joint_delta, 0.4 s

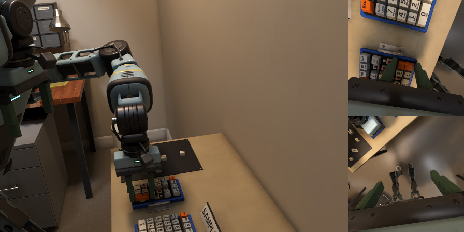R joints 151 32 -81 118 -56 99 -89, 351 -101 282, 0 0 -100, 0 -100 0, 110. L joints 130 9 -109 81 -79 68 3, 545 -14 34, 4 -10 -99, -92 -39 0, 41. Torso joints 347. Base. Camera 802 -652 546, -22 89 -40, 98 21 -6

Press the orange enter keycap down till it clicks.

L508501504502506511499500 B500500500
